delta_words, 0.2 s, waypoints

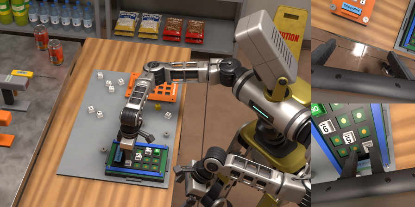R -55 1384 1122, -1 100 0, -21 0 -98, 25. L 117 1238 838, -43 90 1, 3 0 100, 110. Base. Camera 1472, 2 70 71, 100 -3 0

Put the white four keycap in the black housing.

R right 48 up 6 away 87 tipaway 2 cw 34 tipleft 3 open 9 L right 0 B500500500
